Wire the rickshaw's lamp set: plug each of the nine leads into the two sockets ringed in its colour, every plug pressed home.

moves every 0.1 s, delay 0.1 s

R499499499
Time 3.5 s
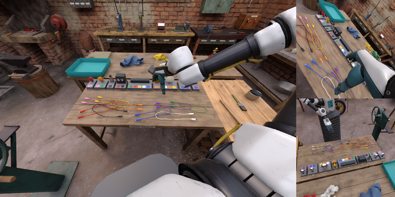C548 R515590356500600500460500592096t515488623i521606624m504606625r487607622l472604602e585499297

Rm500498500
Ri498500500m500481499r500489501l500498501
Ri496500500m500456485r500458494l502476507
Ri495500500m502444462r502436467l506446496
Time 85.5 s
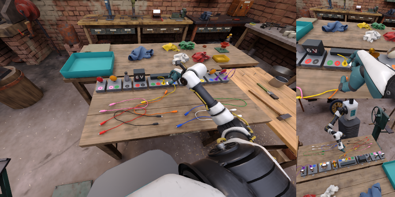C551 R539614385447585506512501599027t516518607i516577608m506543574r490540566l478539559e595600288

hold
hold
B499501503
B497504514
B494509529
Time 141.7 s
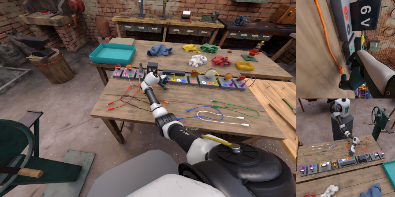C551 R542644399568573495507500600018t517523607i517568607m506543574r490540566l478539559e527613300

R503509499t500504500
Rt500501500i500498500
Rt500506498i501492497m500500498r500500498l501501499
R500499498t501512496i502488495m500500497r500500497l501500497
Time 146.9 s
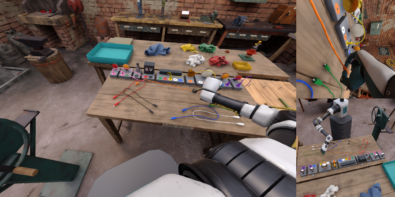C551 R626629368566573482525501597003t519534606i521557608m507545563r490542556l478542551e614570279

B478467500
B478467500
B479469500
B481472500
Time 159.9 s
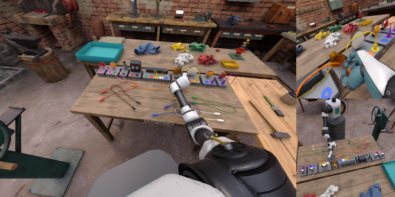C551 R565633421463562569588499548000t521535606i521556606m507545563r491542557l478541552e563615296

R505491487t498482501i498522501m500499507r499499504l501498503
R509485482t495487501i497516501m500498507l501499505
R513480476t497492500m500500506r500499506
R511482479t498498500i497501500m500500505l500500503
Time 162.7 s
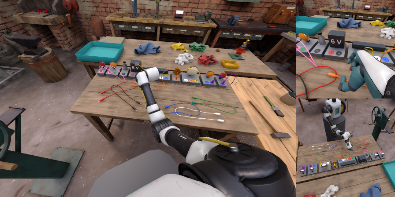C551 R485629400449585515527500596027t517518606i516576607m507543574r490540566l478539559e520616295

R488515500
R495508499
hold
hold
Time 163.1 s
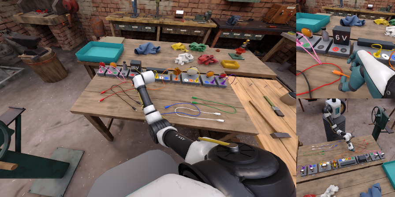C551 R482634400449585515527500596027t517518606i516576607m507543574r490540566l478539559e518616294

hold
R494507501500499499500t500505500i500495500
R488516504499499499500
R485521504499499499500i500495500
R487520503500499499500i500495500
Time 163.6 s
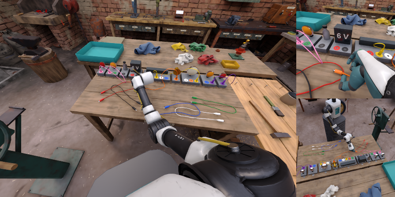C551 R479637401449585513526500597022t517521607i517573607m507543574r490540566l478539559e517615294

R490518502500499499500i500495500
R493514501t500498500i500499500
R496511500t501503499i501495499r500500499
R498507499t501504500i500499500r499500500
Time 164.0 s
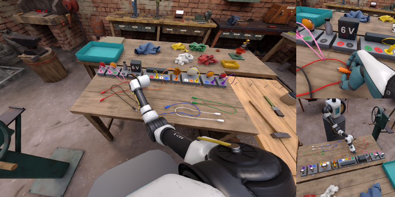C551 R475646403450586512525501597018t517522606i517568608m507543574r490540566l478539559e514613295

R499503499
Rt500504499i501496499
Rt501510496i502489496m500500497r500501498l501500498
Rt501515494i503485493r500500497
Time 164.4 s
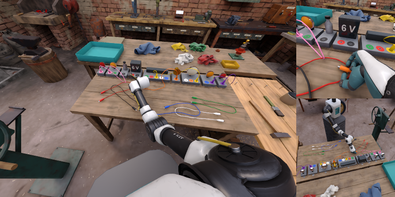C551 R475648403450586513525500597012t517527606i518565607m507543574r490540566l478539559e514613295

Rt501511496i502489496m500500497l501501497
Rt500505499i500495499m500500497r500500497
R500498498t500500501i499499502m500500497r500500497l501500498
R500497499t500496502i499502503m500500497l500500498
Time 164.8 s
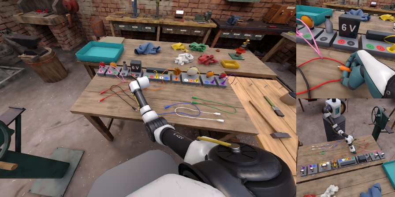C551 R475648403450586512525500597002t518533604i519558605m507543570r490540563l479540556e514613295

Rt500498502i500501502m500500498r500501498l500500498
Rm500500501r500501500l500500501
Rm500500503r500501502
Rm500500504r500500503l500499503
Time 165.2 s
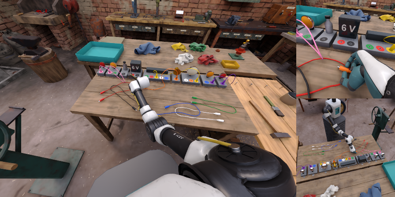C551 R475648403450586512525500597005t518531607i519558607m507543568r490541561l479540555e514613295

hold
Rt500503499i500498500
Rt500505498i500496499m500500498r500501498l501501498
Rm500500497r500500497
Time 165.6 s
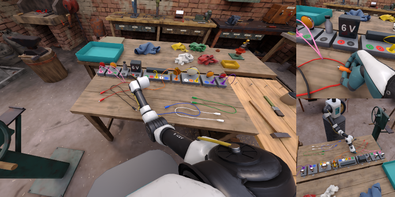C551 R475648403450586512525500597004t518531607i519558607m507543571r490540563l478539557e514613295

Rt500504498i500496499
Rt500504498m500500497r500500497l500501498
Rm500500497l500500498
Rt500504498i501495498m500500497r500501497l500500498
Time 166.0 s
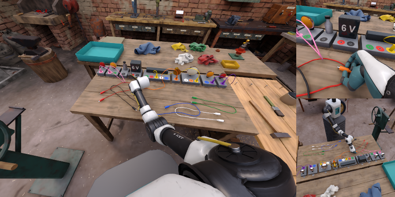C551 R475647403450586513525500597002t518534606i518557607m507543568r490541560l479540555e514613295

R498496499m500500497l500501498
R495491499t500503499m500501498
R487488500i501496498r500501499
R479488501501500501500t500502499i500497499m500501501r500501500l500500501
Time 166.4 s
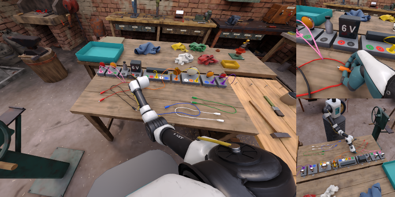C551 R474647403450586512525501597002t518534606i518558608m507544564r490541557l478541552e514613295

R474494501501500502500m500500502r500500502l501499502
R475501501m500500503
R481505501
R489508500
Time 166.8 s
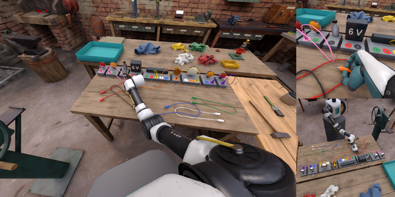C551 R465645404449585513525500597002t518534606i518558608m507544566r490542559l479541554e509609297

R496506499
R500502499
hold
hold
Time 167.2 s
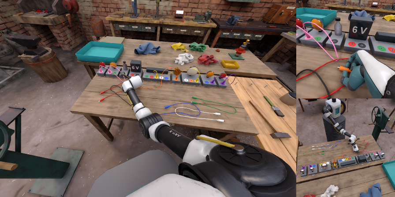C551 R462647404449585513525500597002t518534606i518558608m507544567r490542559l479541554e507608297

Rm500499501r500500501l500500501
Rt500501500i501498499r500500502
Rt500499500i500502499m499499503r500499503l501499502
Rt499496501i499506500m499498504r500499505l500498503
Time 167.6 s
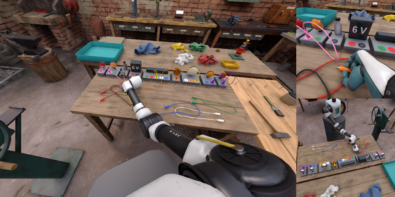C551 R462647404449585513525500597002t518533606i519558608m507543568r490541561l479540555e507608297

Rt500495501i499507500m499500506r500499505l500498503
Rt500495501i499506500m500500502r500499503l500499503
Rt500498500i500503500m500501502l500500503
R499498499i500501500m500501501r499500501
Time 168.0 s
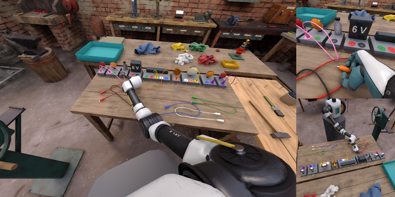C551 R462648404449585513525500597011t518528607i518565608m506543573r491540565l479538558e507608297

Rl500501503
R499499499
R499500499
R499501498
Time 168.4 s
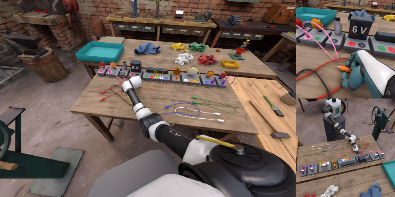C551 R462648404449585513525500597011t517528607i518566608m506544574r490540566l479539561e507608298

R498502498
Rr501500500l500501500
hold
Rt500500499
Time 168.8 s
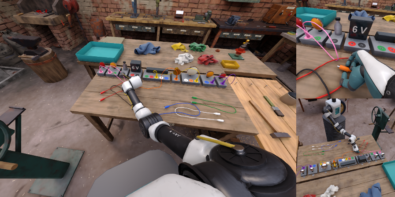C551 R462648404449585513525500597011t517529607i518566608m506544574r490540566l479539560e507608298

hold
Rt500501499i500499500
Rt500505500i500495500l500500499
Rr499500500
Ri500495500
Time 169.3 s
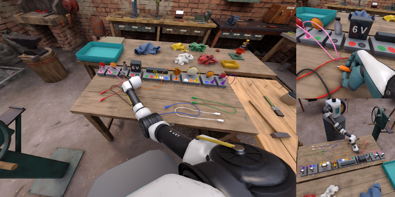C551 R462648404449585513525500597008t518530606i518563608m506544574r491540566l479540560e507608298

Ri501495500l500499500
Ri501495500
Rt500497500i501497500
Rt500501499i500497498r500500499l500500499
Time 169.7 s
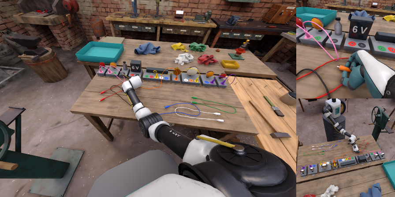C551 R462648404449585513525500597004t518533607i518559609m506544574r490540566l479539560e507608298

Rt500504498i500495497m500500497r500500497l501500497
hold
Rm500500497r500500497l501501497
Rm500500497r500500497l501500497
